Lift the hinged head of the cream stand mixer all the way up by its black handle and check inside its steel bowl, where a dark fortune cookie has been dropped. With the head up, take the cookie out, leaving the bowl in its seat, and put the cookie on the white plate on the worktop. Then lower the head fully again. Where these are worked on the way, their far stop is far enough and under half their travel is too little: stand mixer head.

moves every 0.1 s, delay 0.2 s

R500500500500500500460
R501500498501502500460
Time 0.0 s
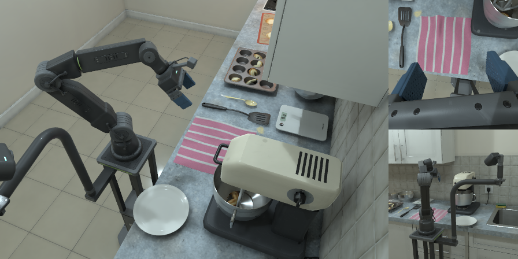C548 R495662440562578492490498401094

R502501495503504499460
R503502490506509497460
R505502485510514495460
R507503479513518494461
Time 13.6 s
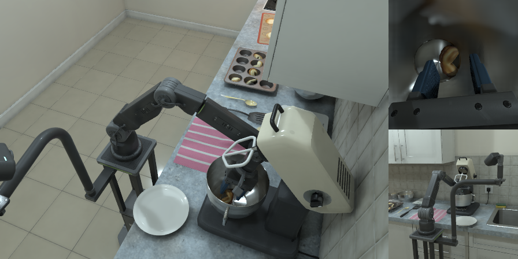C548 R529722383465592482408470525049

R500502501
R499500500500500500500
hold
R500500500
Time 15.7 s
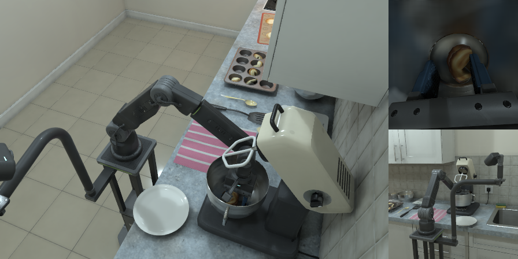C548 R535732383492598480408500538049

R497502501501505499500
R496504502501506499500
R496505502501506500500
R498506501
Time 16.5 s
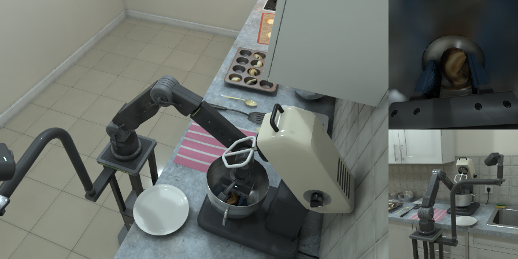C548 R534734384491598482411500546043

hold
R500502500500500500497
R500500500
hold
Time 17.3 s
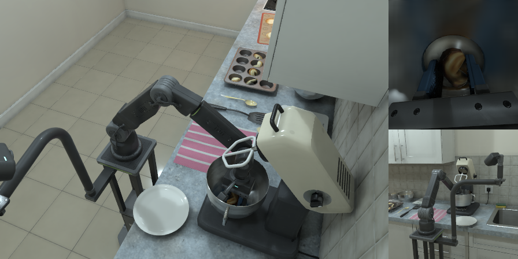C548 R534734384491598482411500546038

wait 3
R500498500499500501500
R500496500
R500491500497499502500
R499488499496497504500
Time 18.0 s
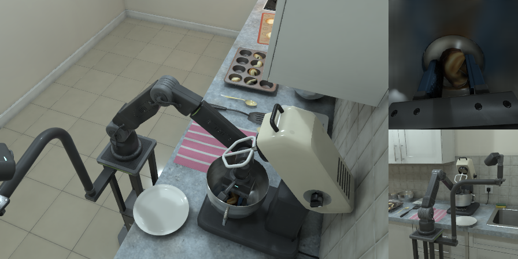C548 R534733384490598481411500546037

R498487498496493507500
R497487497498490509500
R497487496500487510500
R496488495502485511500
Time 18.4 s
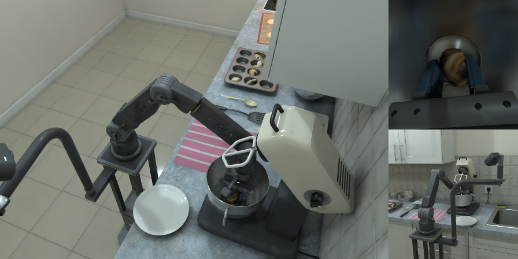C548 R533729383485596476408495540037

R496488495503485511500
R496487495503485511500
R496487496503485512500
R497487496502485512500
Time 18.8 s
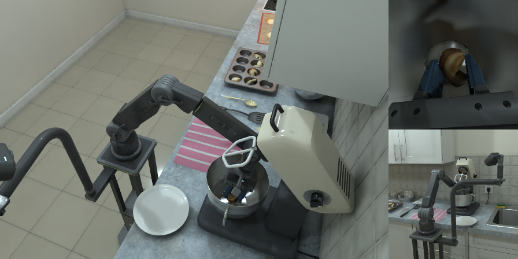C548 R532723381475593474404480519037

R498487497502486512500
R498487497503488511500
R499490498502491508500
R499493499501494506500
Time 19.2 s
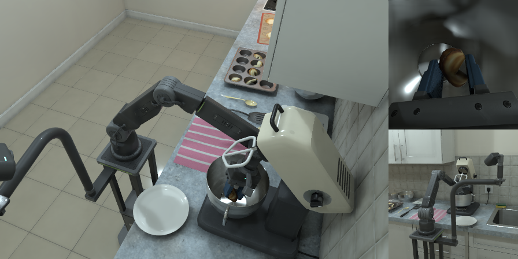C548 R530717380465589471407463498037

hold
R500499500500499501500
hold
hold
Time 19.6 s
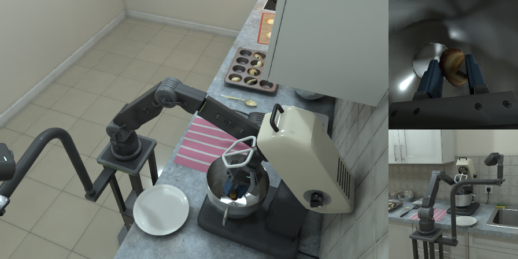C548 R530715379461587470411456490037

R500497500501498502500
R501494500501496504500
R502489501501492507500
R503484503502489510500
R505479506502488511500
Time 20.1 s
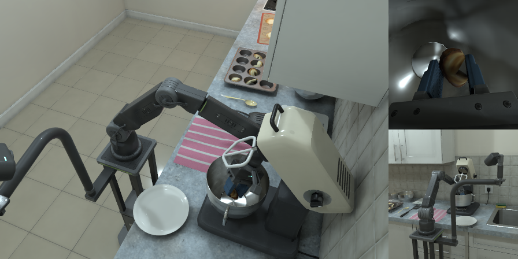C548 R530713379459586469413453486037

R507476509501488511500
R508474513498489510500
R508475517495492509500
R506476522493494507500
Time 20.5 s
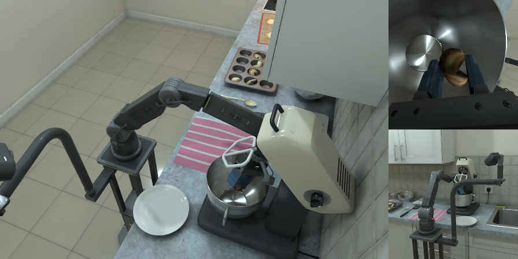C548 R533704382452579462425440471037

R504478524490496505500
R499480526488498502500
R493483527487500499500
R485484526487502495500
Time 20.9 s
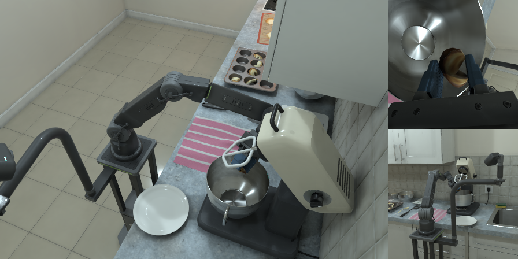C548 R535694392448569449433430473037

R479485524488504492500
R472488521491505490500
R467491519494506488500
R461494517497506486500
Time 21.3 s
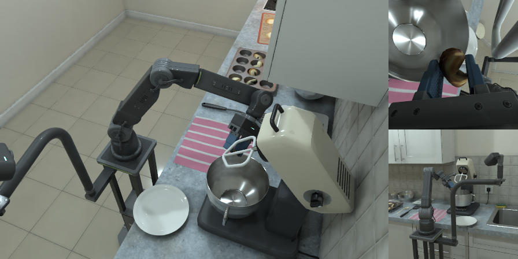C548 R528687402452563439427433488037

R457498515500506484500
R454505511503505483500
R453511507506505483500
R455518500508503484500
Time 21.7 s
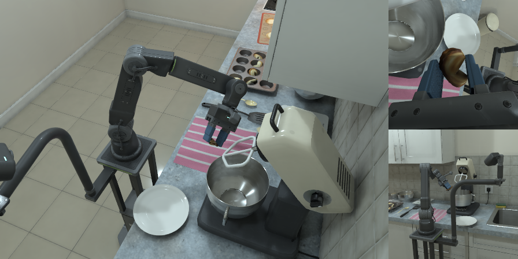C548 R511686409461570440413450497037

R458524494508500485500
R462530487509496487500
R467534481510493489500
R473537477510491491500
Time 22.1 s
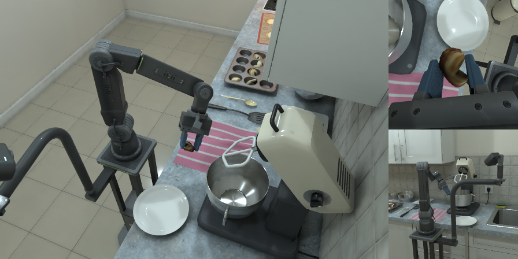C548 R492694408479584449404472494037

R477539474510490492500
R480540473510490494500
R482540472509491495500
R483541471509492496500
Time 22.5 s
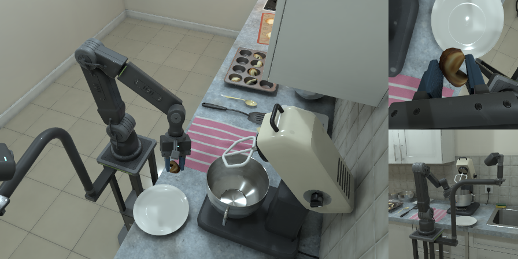C548 R481711398496592461403487479037

R484541472509492497500
R485538474508493498500
R488534477506495498500
R491529482505496499500
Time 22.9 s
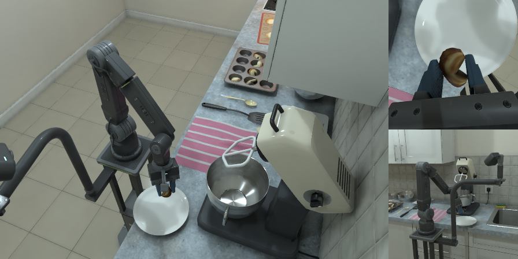C548 R474728387505597475406496467037

R494524488
R497519494501499500500
R499515499
R500510500
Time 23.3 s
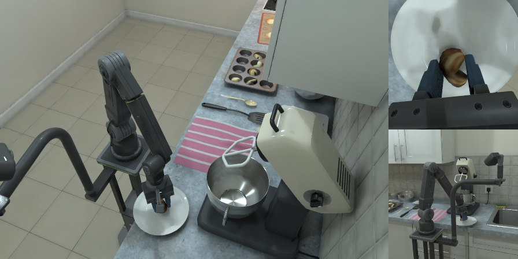C548 R470740380508598481407500462037

R501507500
hold
R500501500
hold
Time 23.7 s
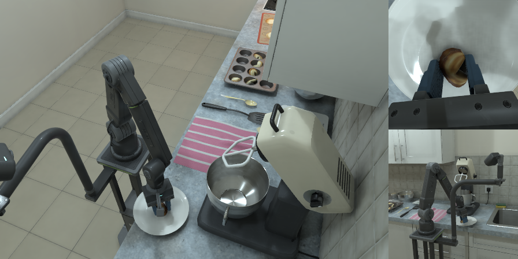C548 R470744380508598481407500462037

hold
R500500500501500500510
hold
hold
hold
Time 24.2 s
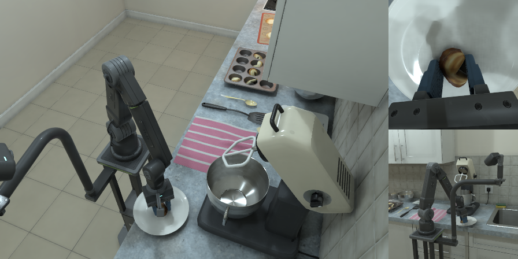C548 R470744380508598482407500462037

hold
hold
R500498500
R500494500
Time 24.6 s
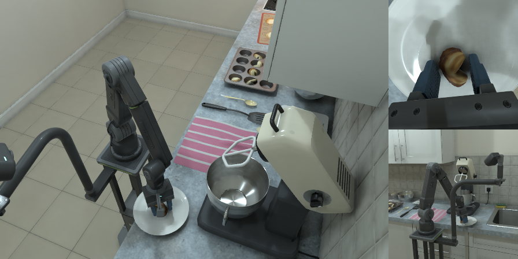C548 R470744380508598482407500462047

R501486500
R503477501500501498500
R507466502501503495500
R513458504502505492500
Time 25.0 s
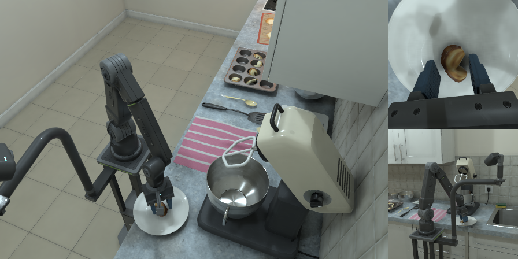C548 R470740380508598482407501462047

R517452506502506490500
R520449506503507488500
R521447506503507487500
R522447506503507487500
